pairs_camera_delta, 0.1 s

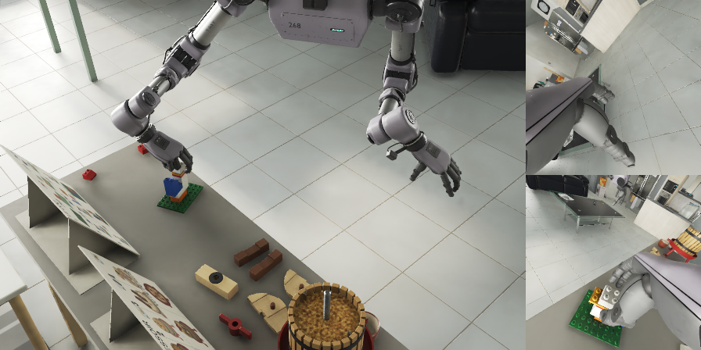R -258 -31 1739, 12 62 77, 91 24 -34, 51, tips 14 14 124, 23 80 125, 5 80 125, -11 40 66, -27 38 59. L 483 26 1629, 18 64 74, -83 -31 47, 96, tips 15 12 123, 26 -105 124, 5 -106 125, -16 -106 122, -40 -102 103. Base. Camera 1212, -5 -76 -65

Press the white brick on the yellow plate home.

R: position x=+2 y=-11 z=-10 rotation rx=-3.9 ry=-1.0 rz=+1.0 thumb thumb_x=+0 thumb_y=+0 thumb_z=+0 index index_x=+0 index_y=+0 index_z=+0 middle middle_x=+0 middle_y=-1 middle_z=+0 ring ring_x=+0 ring_y=+0 ring_z=+0 little little_x=+0 little_y=+0 little_z=+0 | L: position x=+0 y=+0 z=+0 | base forward=+0 left=+0 turn_left=+0.0
